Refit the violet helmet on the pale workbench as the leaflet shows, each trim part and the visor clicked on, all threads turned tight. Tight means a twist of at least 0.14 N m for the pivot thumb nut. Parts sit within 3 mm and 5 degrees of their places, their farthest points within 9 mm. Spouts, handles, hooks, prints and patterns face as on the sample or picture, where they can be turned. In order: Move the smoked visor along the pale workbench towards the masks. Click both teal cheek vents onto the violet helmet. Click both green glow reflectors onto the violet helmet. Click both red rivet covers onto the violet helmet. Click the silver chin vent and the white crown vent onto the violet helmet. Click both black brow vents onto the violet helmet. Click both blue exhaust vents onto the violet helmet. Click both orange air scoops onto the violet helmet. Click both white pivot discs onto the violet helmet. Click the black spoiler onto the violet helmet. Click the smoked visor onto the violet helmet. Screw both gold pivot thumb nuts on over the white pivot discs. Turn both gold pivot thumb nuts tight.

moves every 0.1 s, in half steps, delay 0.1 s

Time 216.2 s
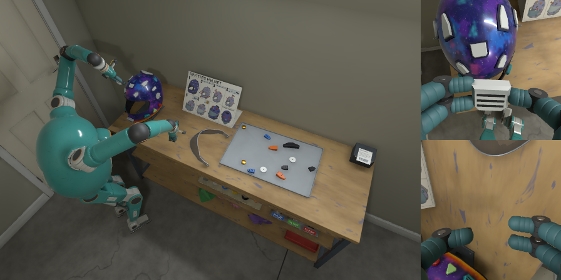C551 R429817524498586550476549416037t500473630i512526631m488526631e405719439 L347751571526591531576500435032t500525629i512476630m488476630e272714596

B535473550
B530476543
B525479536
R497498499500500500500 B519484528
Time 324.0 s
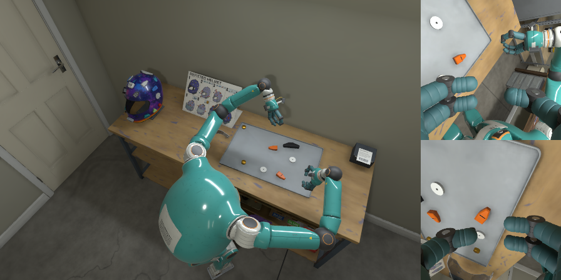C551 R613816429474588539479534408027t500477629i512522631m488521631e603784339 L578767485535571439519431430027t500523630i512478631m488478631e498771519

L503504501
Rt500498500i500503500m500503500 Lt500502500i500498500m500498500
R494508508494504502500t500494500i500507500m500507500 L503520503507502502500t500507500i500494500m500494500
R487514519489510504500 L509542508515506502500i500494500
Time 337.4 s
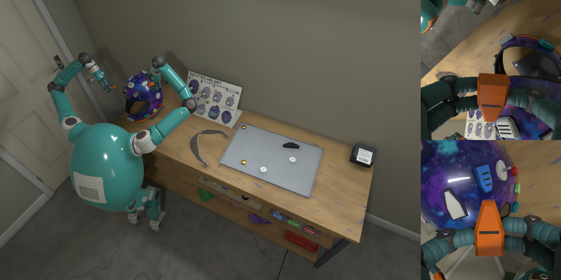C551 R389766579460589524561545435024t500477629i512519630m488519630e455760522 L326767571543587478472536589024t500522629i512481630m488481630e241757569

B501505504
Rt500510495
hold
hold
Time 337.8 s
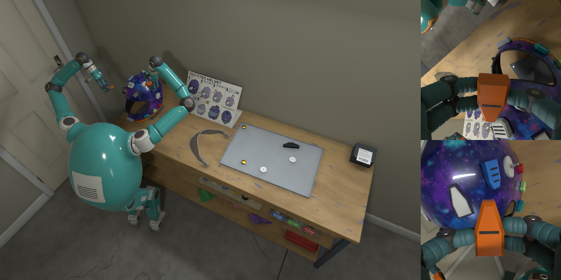C551 R386766580460589524562545436024t500477629i512519630m488519630e451760525 L323767572543587478471536589024t500522629i512481630m488481630e237757569

hold
hold
hold
hold
R499496504504496501500 L507496521496490499500
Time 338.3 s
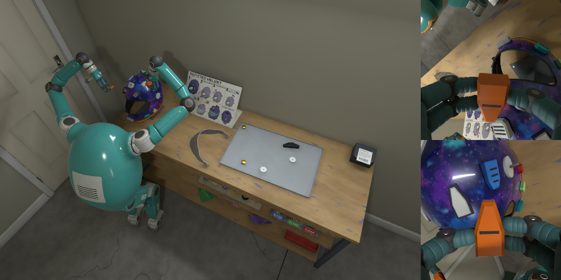C551 R386766580460588524562545436024t500477629i512519630m488519630e451760525 L323767572543588478471536589024t500522629i512481630m488481630e237757569

R495492510509490501500 L516492545490480501500
R491492518515486502500 L527488571484468501500
R488492523519482500500 L535486590477460501500
R483498526521482500500 L540488601475454502500
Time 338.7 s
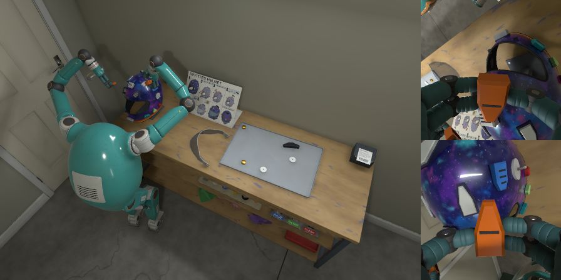C551 R385764582458587527566550443024t500477629i512519630m488519630e451761525 L326765581546586478459542581024t500522629i512481630m488481630e241757571

R477506528521482500500 L545492603473454502500
R479514526515486502500 L547500596473456500500
R481518521509492501500 L547510582477462501500
R485518513 L542518552485472500500
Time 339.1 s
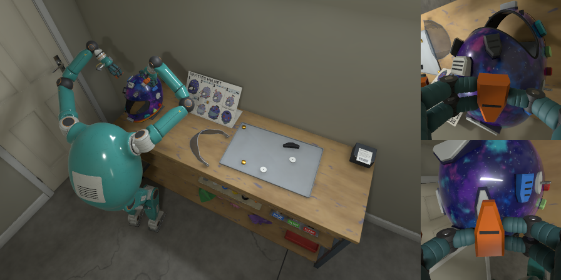C551 R381765588454582533572556459024t500477629i512519630m488519630e449763527 L336764603552582477435556552024t500522629i512481630m488481630e255755577

R489514506502500499500 L534522527492484501500
R494508502502500499500 L518514509497492499500
hold
R500500500
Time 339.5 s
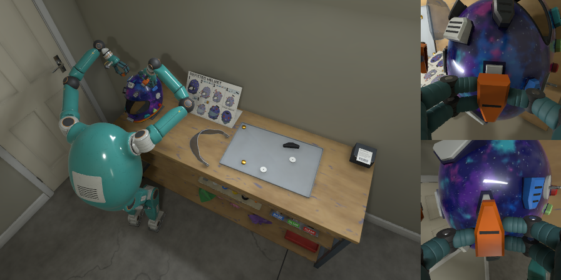C551 R379768590454582534573557461024t500477629i512519630m488519630e449765529 L343768610555581477429559538024t500522629i512481630m488481630e262756579

hold
L500502500
hold
hold
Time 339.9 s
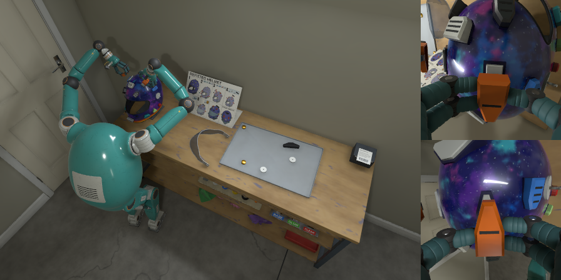C551 R379768590454582534573557462024t500477629i512519630m488519630e449765529 L343768610555580478429559538024t500522629i512481630m488481630e262756579

hold
hold
R495506506 L505512496
R490512509499500498500 L511522494
R485518513 L513524494
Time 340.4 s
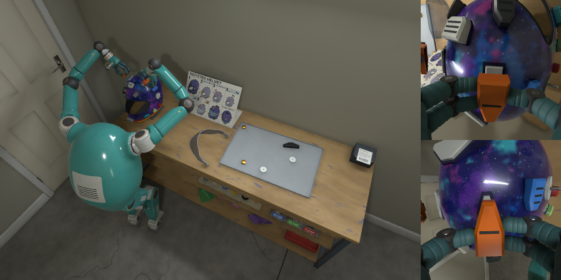C551 R378769591454582534573557462024t500477629i512519630m488519630e448765529 L343769610555580478429559538024t500522629i512481630m488481630e261757579

R485518513 L513522494502500499500
R488518510498500501500 L511518494
R491514505 L509514495
R495510504 L508510498
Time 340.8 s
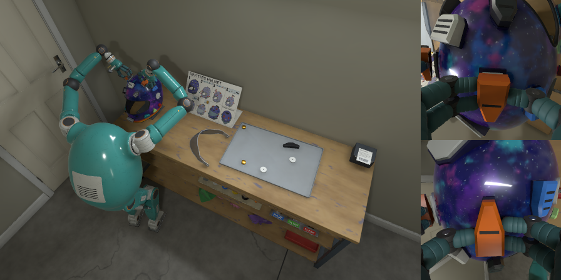C551 R375773593454582533573556461024t500477629i512519630m488519630e447767531 L346774609555581479429559539024t500522629i512481630m488481630e261760579

R495508504 L506508498
R497506503 L504506499
R497506503 L504506499
R497504503 L504506499
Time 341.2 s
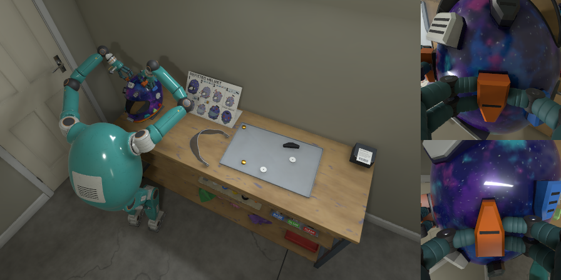C551 R374775594454582533573556461024t500477629i512519630m488519630e446768532 L347776608556580479429559539024t500522629i512481630m488481630e261761579

R499504503
Rt500511495i500491497m500489495
Rt500513494i500490496m500488494
Rt500514494i500489496
L504504499
R499504503t500516492i500487494m500485492 L504506499t500484493i500513494m500515492
R497506503t500521488i500483491m500481489 L506508498t500479489i500517491m500519489
R495510506t500522487i500482491 L508512498t500479488i500518491
R492514507i500481491m500480489 L510516497t500478488m500520489
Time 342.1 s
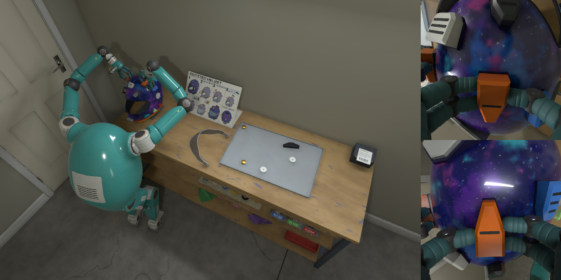C551 R374775594454582533573556461024t500478629i512519630m488519630e446768532 L347776608556580479429559539024t500522629i512481630m488481630e261761579

R490518507 L511518496
R490520509 L513522496t500478487i500519490m500519491
R488522510497498499500t500522487i500480490m500480490 L515524495
R487524511 L515524495
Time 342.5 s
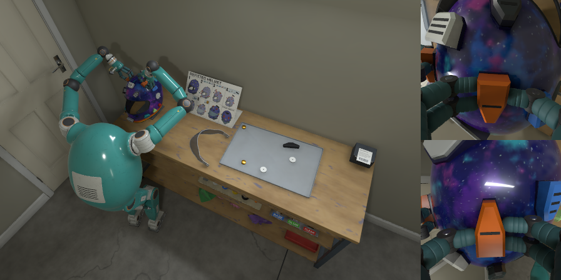C551 R374775594454582534573557462024t500478628i512519630m488519630e446768532 L348776608556580480429559539024t500522629i512481630m488481630e261761579

L515524495
R487524512
R488522510
R492518509 L511518496
R495512506 L506512498
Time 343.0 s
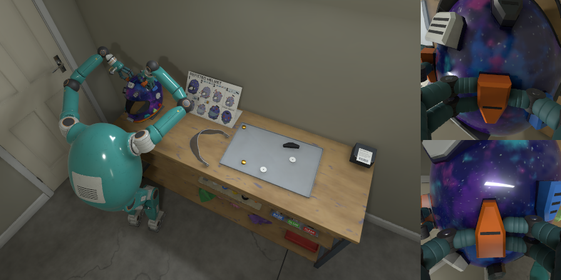C551 R374775594454582534573556462024t500478628i512519630m488519630e446769532 L348776608557580479430560538023t500522627i512482629m488482629e261761579

R497506503 L504508499
R501502502 L500502500
R503500501 L498500501
R502498499 L497498503
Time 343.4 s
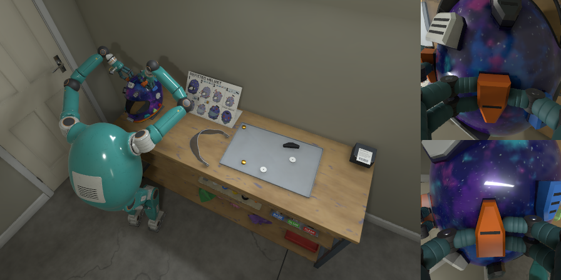C551 R374775594454583533573556462024t500478629i512519631m488519630e446768532 L348776608556580479429560538023t500522628i512482630m488482630e261761580

R502496499
R504496499 L496496501
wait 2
Rt500512494i500489495m500489495 Lt500488494i500510495m500511495
Rt500500499i500499500m500499500 Lt500500499i500501500m500501500
Rt500498500i500501500m500501500 Lt500501500i500499500m500499500
Rt500497500i500503500m500503500 Lt500503500i500498500m500497500
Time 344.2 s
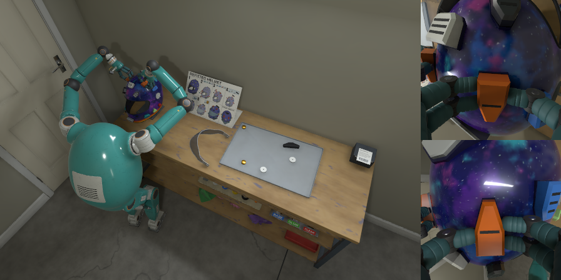C551 R374775594454583533573556462025t500477630i512519632m488519632e446768532 L347776608556580479429560538025t500523629i512481631m488481631e261761579

Rt500497499i500504499m500503499 L498498501501500502500t500503499i500497499m500496499
Rt500497499i500504499m500503499 Li500497499
Rt500498500i500503500
Rt500501500i500502500 Li500498500m500498500
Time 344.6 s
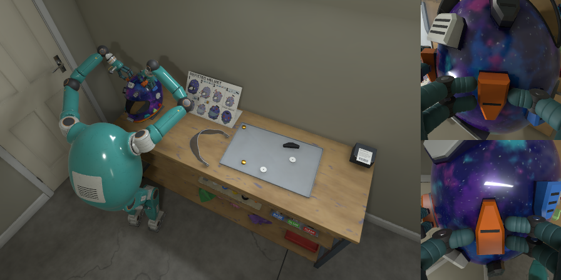C551 R375774594454583533573556462032t500473629i512523631m488523631e446768532 L347775608555581479429559539032t500526628i512477630m488477630e261760579

Lt500499501
Li500499501
R508492498 L494492502
R523476493499500498500 L482474504
R553468494498498494500 L465448496
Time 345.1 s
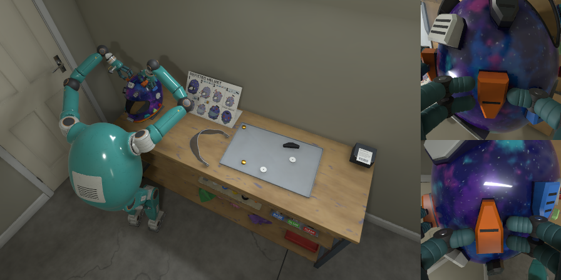C551 R376773594454583533573556461032t500475629i512524631m488524631e446767531 L346774608555581479429559539033t500526629i512476631m488476630e261760579

R583474503494496489500 L448428483
R600488517493496485500 L442424470
R598504526493494483500 L446428461
R584514526493494485500 L454440460
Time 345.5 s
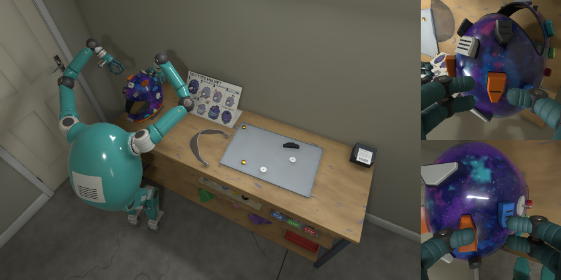C551 R394769595461588528579548462032t500475629i512524631m488524631e449763528 L335759604555581479429559539033t500526629i512476631m488476630e256754576

R562514522494496489500 L466458465
R538510515498498492500 L480474477
R515506508499500496500 L493490490
hold
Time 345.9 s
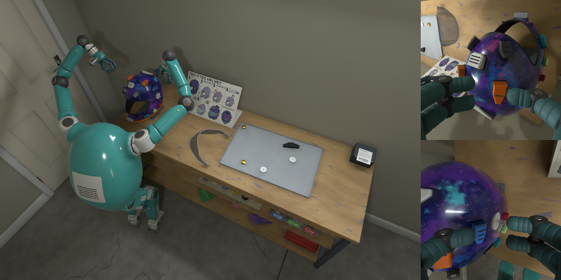C551 R406771599466591524583541463032t500475629i512524631m488524631e448761528 L329751598555581479429559539033t500526629i512476631m488476630e250749573

hold
R499500498
hold
R500500500
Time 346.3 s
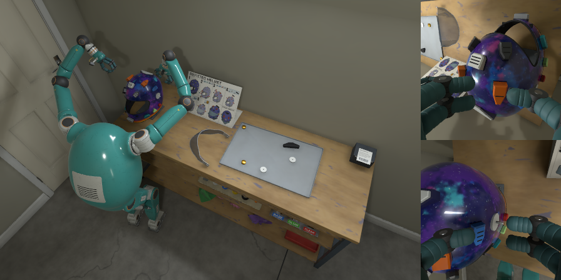C551 R406772599466591524583541462032t500475629i512524631m488524631e448761528 L329750597555581479429559539033t500526629i512476631m488476630e250749573

B500499500
B499496499
B498492498
B498488497
B497484496
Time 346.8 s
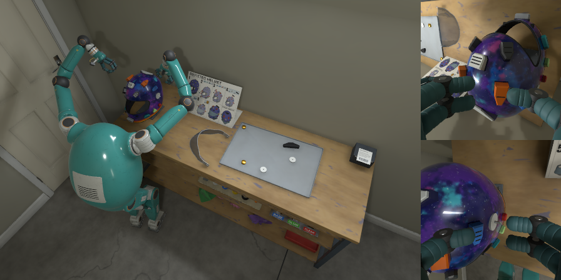C551 R408772598467591524583541462032t500475629i512524631m488524631e450761527 L330751597555581479429559539033t500526629i512476631m488476630e252749573

B496480496
B495477495
B495474494
B494471493
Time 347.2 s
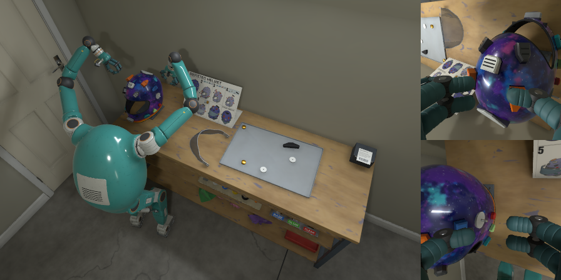C551 R417772594467591525583541461032t500475629i512524631m488524631e458761522 L340751593555581478430559540033t500526629i512476631m488476630e261749570

B494468493
B493467493
B493465492
B493464491
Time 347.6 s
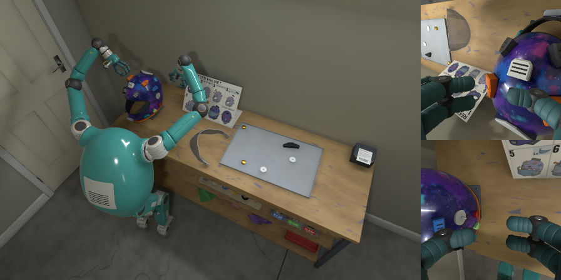C551 R433772585467591525582541459032t500475629i512524631m488524631e472761513 L355751587554581477430559541033t500526629i512476631m488476630e276749565

B492462491
B492462492
B492462492
B493463491
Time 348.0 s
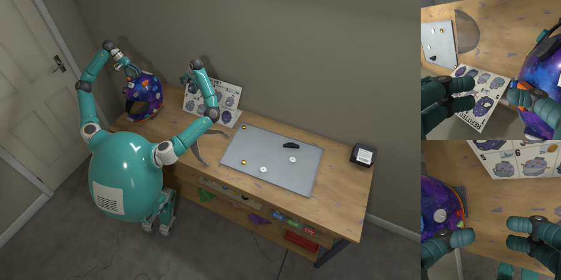C551 R451772575468591526580541457032t500475629i512524631m488524631e488761502 L374751578554581475431559543033t500526629i512476631m488476630e293749559

B493464491
B493465492
B493467493
B494469493
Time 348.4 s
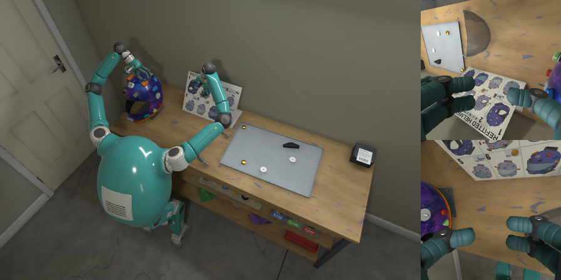C551 R466772566469591527579541455032t500475629i512524631m488524631e504761490 L389751571553581474432559545033t500526629i512476631m488476630e310749553

B494472494
B495475494
B496478495
B497482496
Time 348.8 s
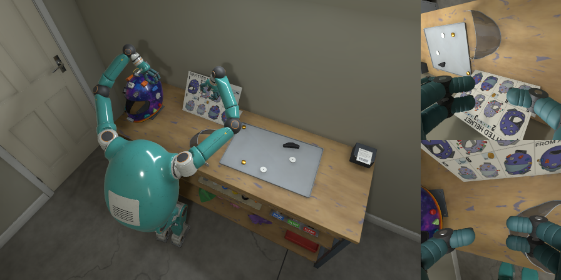C551 R482772556469591528578541453032t500475629i512524631m488524631e516761481 L405751563552581473433559546032t500526629i512476631m488476630e324749547

B497486497
B498490498
B498493498
hold
